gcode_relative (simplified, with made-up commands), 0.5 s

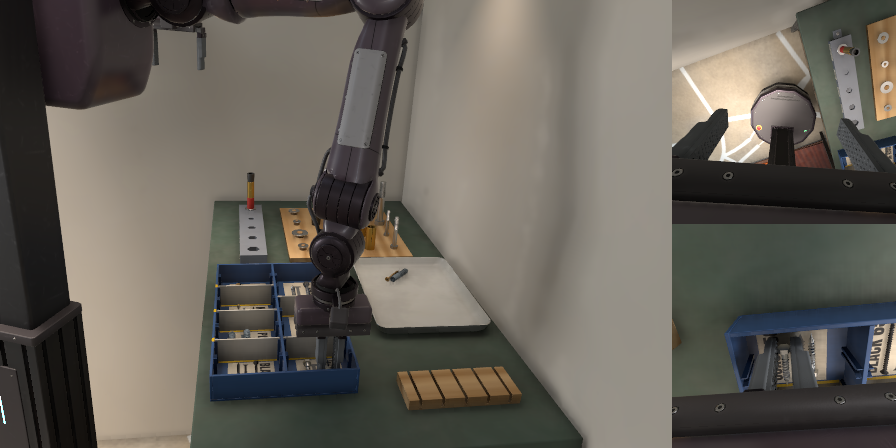R -39 -506 26, 0 1 -100, -39 92 1, 12. L 511 34 396, 0 0 -100, 0 -100 0, 110. Base. Camera -765 -666 571, 90 20 -37, 24 -97 6

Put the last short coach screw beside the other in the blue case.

T1 G91 G1 X-0.8 Y0.3 Z-6.3 A0.0 B0.0 C0.0 S0.0
T2 G91 G1 X-0.3 Y0.5 Z0.1
